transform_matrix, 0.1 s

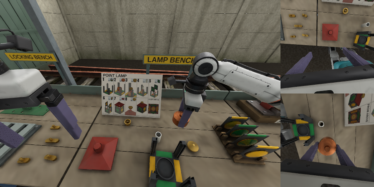R 408 -248 181, 1 0 -100, 89 -45 1, 71. L 310 199 316, 0 0 -100, 0 -100 0, 128. Base. Head -9 37. Camera 156 -13 543, 79 -12 -61, -15 -99 0
right matrix: 0.454 0.891 0.013 0.408 0.891 -0.454 -0.003 -0.248 0.004 0.013 -1.000 0.181; gripper: 0.071
left matrix: 1.000 0.000 -0.001 0.310 0.000 -1.000 0.000 0.199 -0.001 0.000 -1.000 0.316; gripper: 0.128
base: 0.000 0.000 0.000
head: -0.151 0.651

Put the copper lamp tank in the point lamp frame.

right matrix: 0.374 0.927 0.005 0.361 0.927 -0.374 0.000 -0.212 0.001 0.005 -1.000 0.188; gripper: 0.060
left matrix: 1.000 0.000 0.000 0.310 0.000 -1.000 0.000 0.199 0.000 0.000 -1.000 0.316
head: -0.152 0.651
